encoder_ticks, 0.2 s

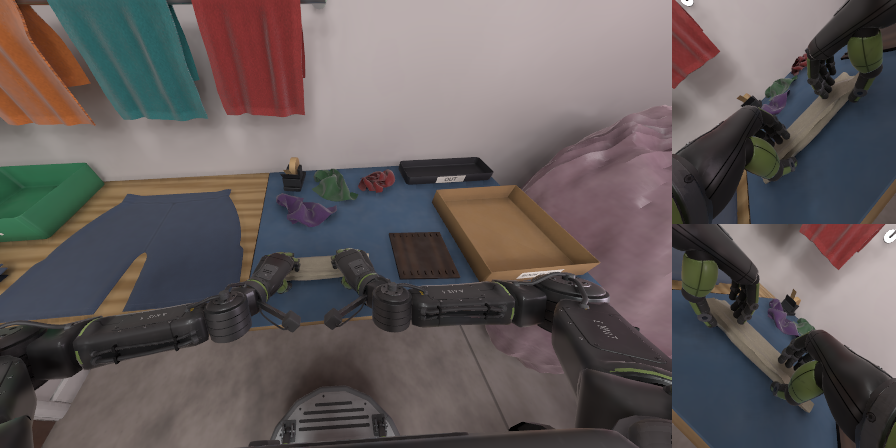R joints 52 39 -90 128 -6 -71 80, 420 -32 821, 37 15 -92, 86 32 40, 31, tips 15 24 125, 21 69 125, 4 70 125, -13 71 122, -27 73 109. L joints 46 51 -83 133 -5 -64 76, 416 98 821, 36 -13 -93, -87 31 -38, 30, tips 15 -24 125, 21 -70 126, 4 -69 125, -12 -70 122, -28 -72 109. Torso joints 374. Base. Head -3 46. Camera 102 -4 1344, 69 -4 -72, -5 -100 0
2644,2490,1023,3508,1976,1238,2958,31,15,24,125,21,69,125,4,70,125,-13,71,122,-27,73,109,2571,2632,1106,3559,1991,1320,2911,30,15,-24,125,21,-70,126,4,-69,125,-12,-70,122,-28,-72,109,374,0,0,2048,2015,2573

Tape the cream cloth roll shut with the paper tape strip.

2654,2493,1032,3525,1995,1225,2949,31,15,23,125,21,69,125,4,70,125,-13,71,122,-27,73,109,2582,2638,1113,3574,2011,1309,2903,31,15,-24,125,21,-70,126,4,-70,125,-12,-70,122,-28,-72,109,374,0,0,2048,2015,2573
